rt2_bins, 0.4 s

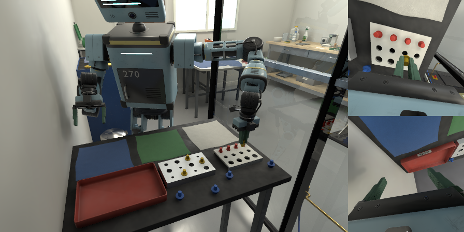R 432 -141 199, 63 22 -75, -33 94 -1, 110. L 317 555 88, 0 0 -100, -50 87 0, 12. Base. Camera 1164 374 629, -88 -15 -45, -17 99 -2

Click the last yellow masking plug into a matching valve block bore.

0 128 128 128 128 128 128 0 150 77 128 128 128 128 235 128 128 128
